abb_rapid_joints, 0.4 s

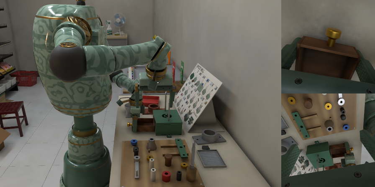R joints 47 83 -48 126 124 -96 -21, 328 -326 1095, -1 26 -97, -100 -1 0, 110. L joints 23 9 -67 97 65 -120 105, 264 1 838, -4 1 -100, 7 100 0, 91. Torso joints 451. Base. Camera 242 -1132 1431, 4 94 -34, 100 -4 0
T_ROB_R: MoveAbsJ [46.5,82.7,-48.2,126.4,123.7,-96.1,-20.6], vmax, fine, tool0;
T_ROB_R: g_MoveTo 110.0;
T_ROB_L: MoveAbsJ [22.7,9.1,-67.1,96.9,65.0,-120.2,105.2], vmax, fine, tool0;
T_ROB_L: g_MoveTo 90.6;
Set_torso [451.2];
Set_base [0.0,0.0,0.0];

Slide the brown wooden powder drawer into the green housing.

T_ROB_R: MoveAbsJ [46.6,82.6,-48.2,126.4,123.7,-96.3,-20.4], vmax, fine, tool0;
T_ROB_L: MoveAbsJ [22.4,8.1,-66.0,95.9,64.4,-120.1,108.6], vmax, fine, tool0;
T_ROB_L: g_MoveTo 80.8;
